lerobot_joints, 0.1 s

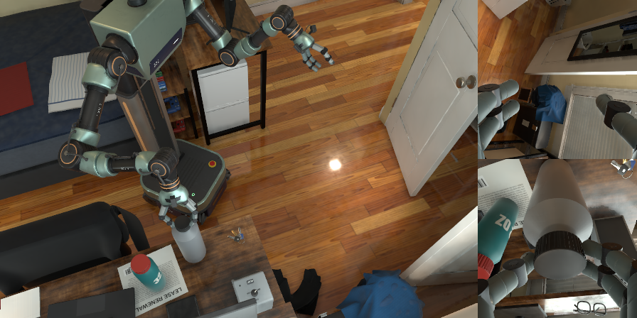R joints 8 64 108 45 -95 -26, 484 -538 275, 25 -31 -92, 78 63 0, 43, tips 0 -29 145, 12 32 146, -12 30 147. L joints 36 -1 106 0 -91 161, 686 223 394, 78 -3 -63, 59 -33 74, 79, tips 0 49 145, 12 -47 147, -12 -48 147. Torso joints 767. Camera 910 -867 1352, -28 48 -83, 90 44 -5
{"right_j1.pos": 7.7, "right_j2.pos": 63.7, "right_j3.pos": 107.9, "right_j4.pos": 45.0, "right_j5.pos": -95.1, "right_j6.pos": -26.2, "right_grip.pos": 34, "right_thumb_x.pos": 0.0, "right_thumb_y.pos": -28.8, "right_thumb_z.pos": 145.0, "right_index_x.pos": 11.5, "right_index_y.pos": 32.1, "right_index_z.pos": 145.9, "right_middle_x.pos": -11.5, "right_middle_y.pos": 30.3, "right_middle_z.pos": 146.5, "left_j1.pos": 35.8, "left_j2.pos": -1.5, "left_j3.pos": 105.8, "left_j4.pos": 0.3, "left_j5.pos": -90.6, "left_j6.pos": 160.6, "left_grip.pos": 63, "left_thumb_x.pos": 0.0, "left_thumb_y.pos": 48.7, "left_thumb_z.pos": 145.4, "left_index_x.pos": 11.5, "left_index_y.pos": -47.2, "left_index_z.pos": 146.9, "left_middle_x.pos": -11.5, "left_middle_y.pos": -47.8, "left_middle_z.pos": 147.0, "t1.pos": 767.3}

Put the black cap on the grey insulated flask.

{"right_j1.pos": 7.1, "right_j2.pos": 63.4, "right_j3.pos": 107.8, "right_j4.pos": 44.5, "right_j5.pos": -94.5, "right_j6.pos": -26.2, "right_grip.pos": 22, "right_thumb_x.pos": 0.0, "right_thumb_y.pos": -13.0, "right_thumb_z.pos": 140.8, "right_index_x.pos": 11.5, "right_index_y.pos": 24.2, "right_index_z.pos": 144.7, "right_middle_x.pos": -11.5, "right_middle_y.pos": 13.5, "right_middle_z.pos": 142.5, "left_j1.pos": 35.8, "left_j2.pos": -1.4, "left_j3.pos": 105.8, "left_j4.pos": 0.3, "left_j5.pos": -90.6, "left_j6.pos": 160.6, "left_grip.pos": 63, "left_thumb_x.pos": 0.0, "left_thumb_y.pos": 49.2, "left_thumb_z.pos": 145.3, "left_index_x.pos": 11.5, "left_index_y.pos": -47.6, "left_index_z.pos": 146.9, "left_middle_x.pos": -11.5, "left_middle_y.pos": -48.3, "left_middle_z.pos": 146.9, "t1.pos": 767.3}
